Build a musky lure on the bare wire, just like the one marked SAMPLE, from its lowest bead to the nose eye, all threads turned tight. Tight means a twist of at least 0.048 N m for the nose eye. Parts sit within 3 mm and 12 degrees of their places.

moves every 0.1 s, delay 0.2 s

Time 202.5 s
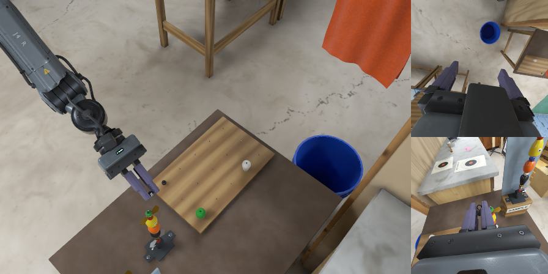C557 R475691335564540434428502431013e395601407 L663616481500600500431500427094e588544498

R499495494486497486500
R501497497492498492500
R500499499496500496500
R500499499497500496500
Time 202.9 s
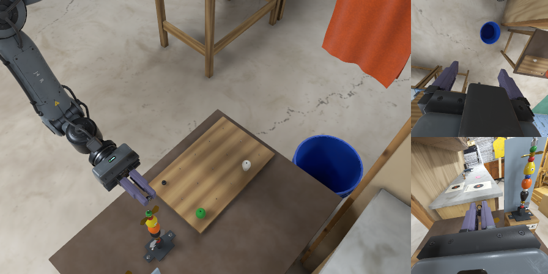C557 R474689332573510432432502427013e408611392 L663616481500600500431500427094e588544498

R502500499497499496500e510510495
R503500499497498497500e503510500
R500500499497499497500e499510503
R499499499497500497500e498511504
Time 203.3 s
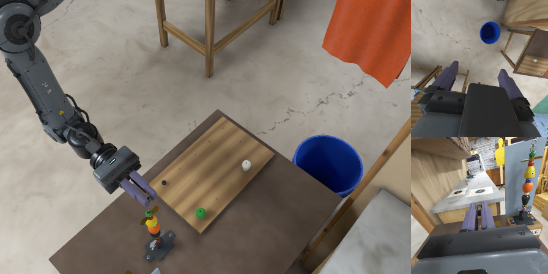C557 R475689332574503433433502426013e413616388 L663616481500600500431500427094e588544497

R501500500497499497500e497510505
R502500499497499497500e497513506
R500500499497500497500e495512508
R497499498496500496500e494515510
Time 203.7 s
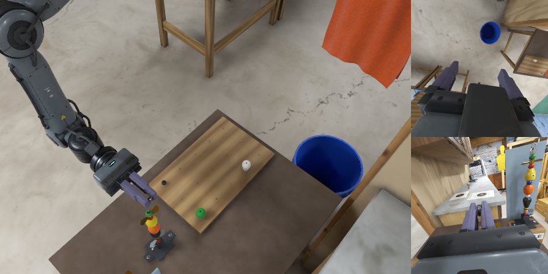C557 R475689331575496434434501425013e412621390 L663616481500600500431500427094e588544497

R497499496494499493500e494526515
R497499495492498491500e496535520
R495500495491498491500e500539521
R496501494492499492500e504540520
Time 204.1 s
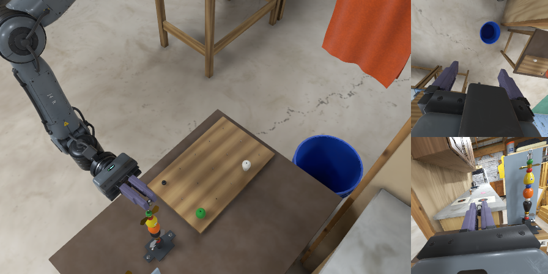C557 R475689330575485436435501424013e410629394 L663616481500600500431500427094e588544498

R497503495494499494500e506533517
R499505498497500497500e504520512
R500504499
hold
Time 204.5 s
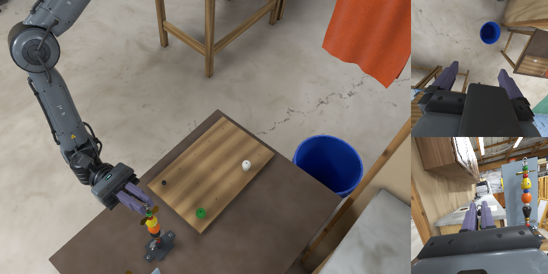C557 R473690328574470440437500422013e411645403 L663616481500600500431500427094e588544497

R500500500
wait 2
R500501501
R500502501
R500503501e499505506
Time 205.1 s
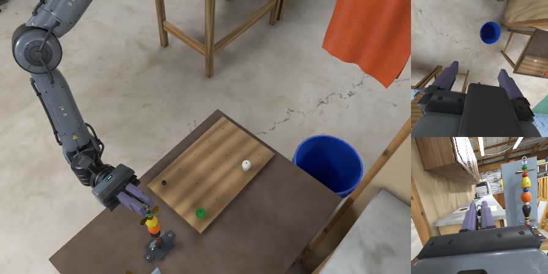C557 R473690328574470440437500423013e412648405 L663616481500600500431500427094e588544497

R501504500e499506507
R500504501e500506505
R500503500e500505505
R500503500e500505505
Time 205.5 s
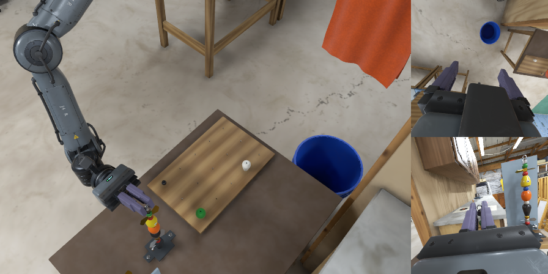C557 R473692328574470440437500423013e412649406 L663616481500600500431500427094e588544497

R500504500e500505504
hold
hold
hold
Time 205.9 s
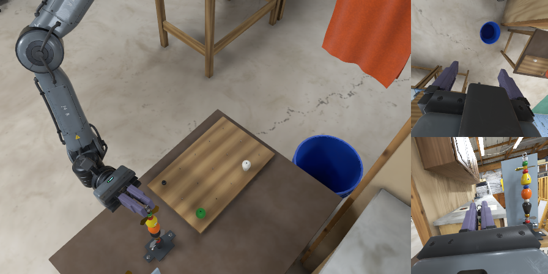C557 R473693328574470440437500422013e412652409 L663616481500600500431500427094e588544497

hold
R500501500
R500503500500501500500
R500503500500507500500e496503508
R500503500500514500500
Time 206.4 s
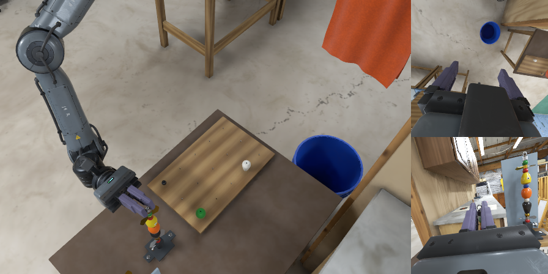C557 R473693328574470440437500423013e412652409 L663616481500600500431500427094e588544497

R499503500501517500500e493503513
R499503500502517501500e493506516
R499503500501517501500
R499503500501517500500e501514518
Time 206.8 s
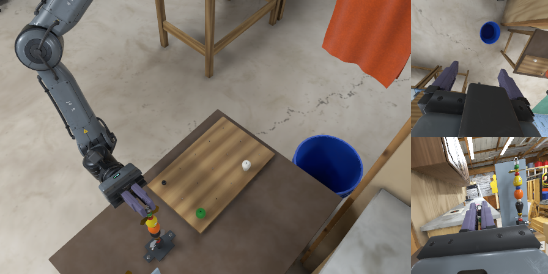C557 R473693328562469428424500435013e410653413 L663616481500600500431500427094e588544497

R499503500501518500500e504518521
R499503500501518501500e507520521
R499503500501517501500e511522522
R499503500501517500500e516523522
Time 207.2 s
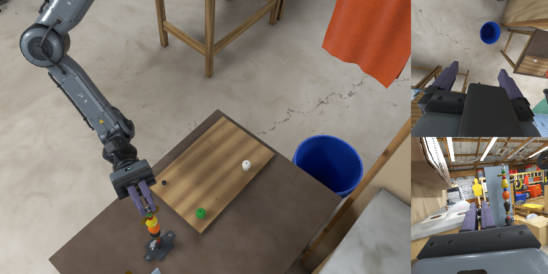C557 R473693328540469414409500458013e410659421 L663616481500600500431500427094e588544497

R499503500501517500500e520525521
R499503500501518500500e524526521
R499502499501518500500e529525520
R499502500502516500500e530522518
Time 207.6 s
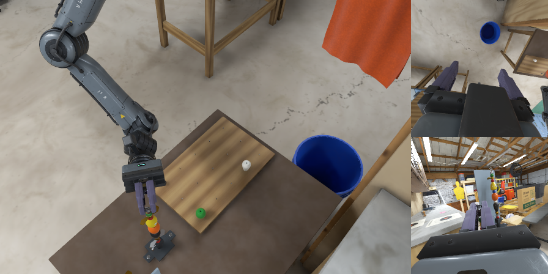C557 R473694328516469406402500483013e417670430 L663616481500600500431500427094e588544497

R499500500502510500500
R499498500e506505508
hold
hold
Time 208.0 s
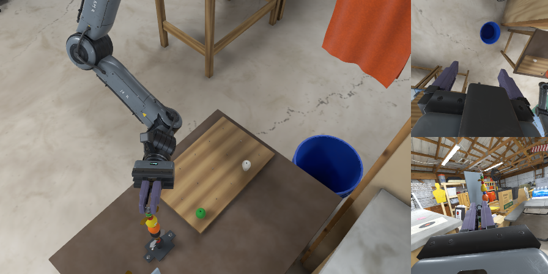C557 R472694328495470405400500505013e428678437 L663616481500600500431500427094e588544497

hold
R500497500499500500517
hold
hold
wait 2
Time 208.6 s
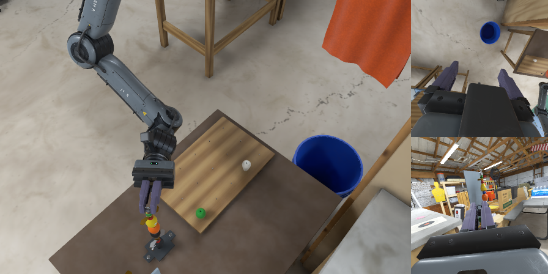C557 R472694328495471404400500505013e428679438 L663616481500600500431500427094e588544497

hold
hold
R500501500
hold
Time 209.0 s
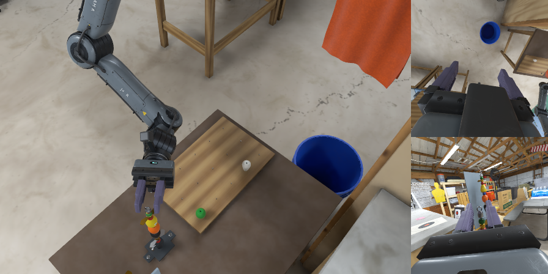C557 R472693328495470405400500505030e428679438 L663616481500600500431500427094e588544497

hold
R500492501504500499500
R500486502509499500500
R500487500515494503500
R502491498520488506500
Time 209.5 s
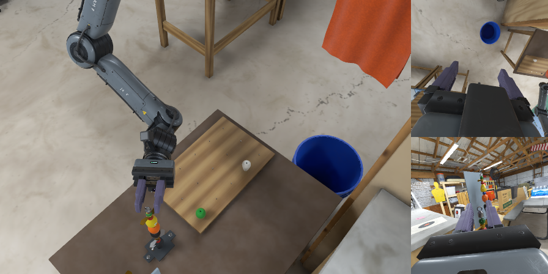C557 R472692328495472404400501505030e427678438 L663616481500600500431500427094e588544497

R504495497523482509500
R505499497525479510500e442427474
R506502498525478510500e454427479
R506503499524478510500e467430482
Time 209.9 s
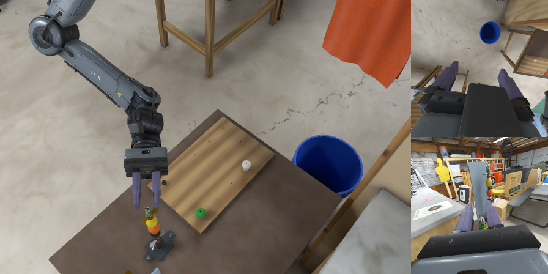C557 R473687328513501401401493487030e406661434 L663616482500600500431500427094e588544498

R505503501522480510500
R504503501520481510500e489457487
R503504501519480511500e497479491
R501504502519478514500e503492487
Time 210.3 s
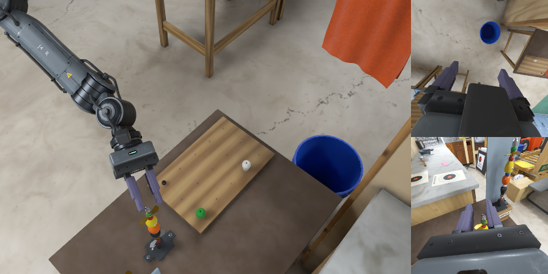C557 R475688327539539417412488453030e390631425 L663616481500600500431500427094e588544498

R499503502519475517500e510495475
R499502502517473519500e517496464
R498502502514472521500e523494457
R498502502511470522500e528488453
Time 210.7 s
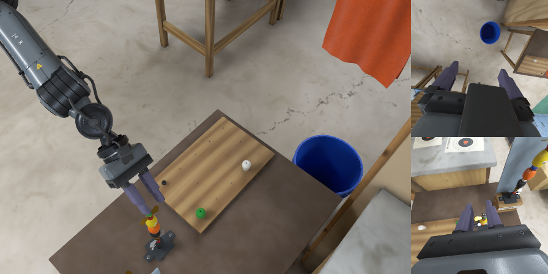C557 R476690328551568448436489424030e391624418 L663616482500600500431500427094e588544497

R497501501508469522500
R496501500506468522500e533463455
R495502500504467521500
R496500499502466519500
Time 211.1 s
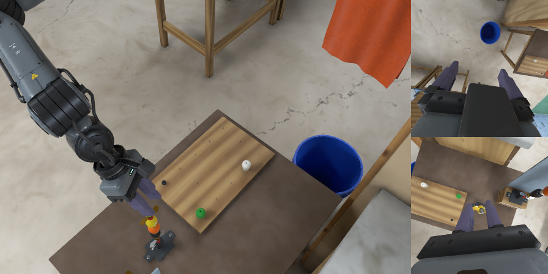C557 R475691329540590482479490403030e402618399 L663616481500600500431500427094e588544497

R496501501501465517500
R497501500499463513500e531465481
R496500499498464510500
R497499498498473506500
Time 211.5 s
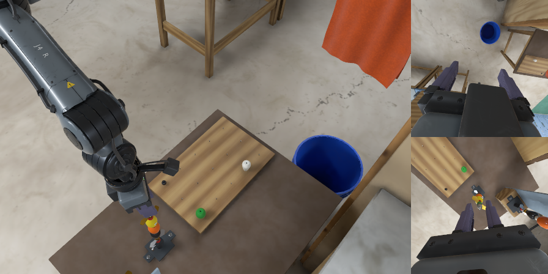C557 R473691329515599500534495406030e418600384 L663616481500600500431500427094e588544497

R499501500499482503500e509488497
R501501501499485501500e512483497
R502500500499484501500e520469497
R500500500499483501500e528459498
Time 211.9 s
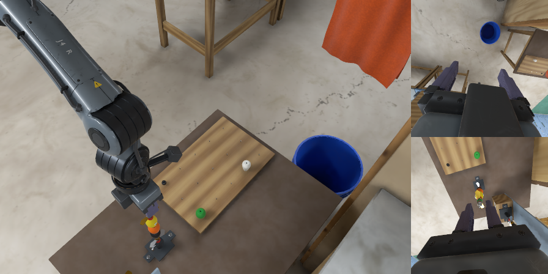C557 R472691329504600502570498429030e426591380 L663616481500600500431500427094e588544497

R498501499499479501500e542452499
R498503499498475502500e556453500
R498505500498478502500e554468500
R499508501499483501500e542486499
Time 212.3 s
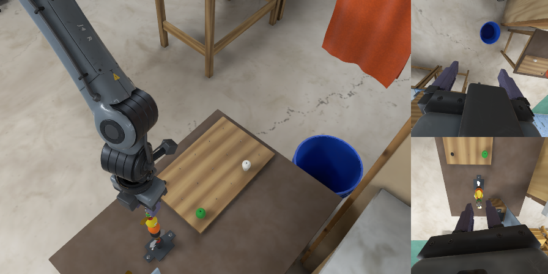C557 R473692329502600501588499452030e439574379 L663616481500600500431500427094e588544497

R500512501500491500500e523500497
R501514500
R500509500
R500503500
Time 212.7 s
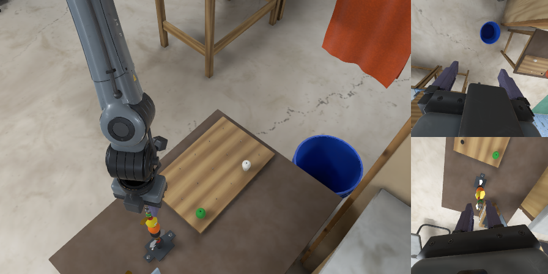C557 R472695329500600500597500476030e458566378 L663616481500600500431500427094e588544497

hold
hold
hold
R501500500500500500477
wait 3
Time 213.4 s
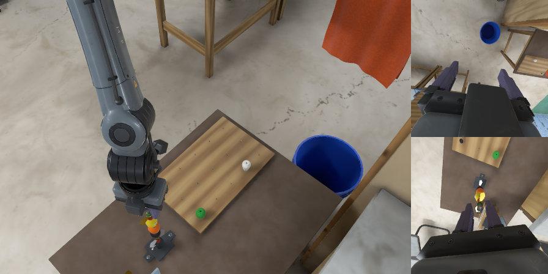C557 R472698329500600500597500476030e458568377 L663616481500600500431500427094e588544497

hold
hold
R500500500500503500500
R500500500500522500500
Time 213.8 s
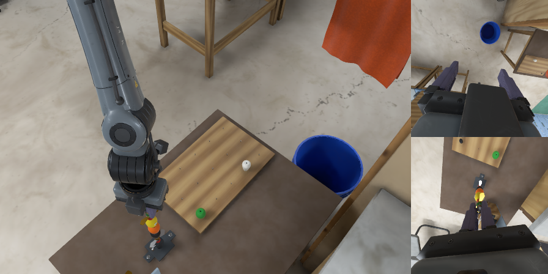C557 R472698329500600500597500476013e458568377 L663616481500600500431500427094e588544497

R500500500500542500500
R500500500500549500500
R500500500500551500500
R500500500500551499500
